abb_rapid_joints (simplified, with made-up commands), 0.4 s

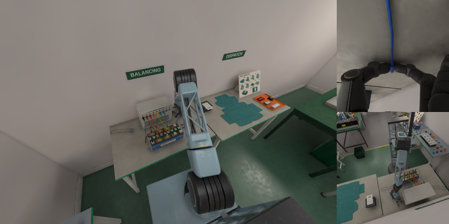R joints 10 61 -7 92 -41 9 -7, 824 -265 7, 29 -28 -91, 82 56 8, 8, tips 0 -18 158, 30 123 158, 0 13 160, -30 124 157. Torso joints 600. Camera 17 176 955, 67 -23 -71, -33 -94 0
MoveAbsJ [10.2,60.9,-7.2,91.6,-40.8,9.4,-6.7], v10, fine, tool0;
g_MoveTo 7.8;
Set_thumb [0.0,-17.9,157.5];
Set_index [30.3,123.3,158.4];
Set_middle [0.0,13.2,160.0];
Set_ring [-30.3,124.1,157.0];
Set_torso [600.4];

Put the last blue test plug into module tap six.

MoveAbsJ [10.1,61.0,-7.2,91.5,-40.8,9.2,-6.6], v10, fine, tool0;
g_MoveTo 0.0;
Set_thumb [0.0,-15.4,155.7];
Set_index [30.3,122.7,158.4];
Set_middle [0.0,7.9,157.4];
Set_ring [-30.3,121.6,159.5];
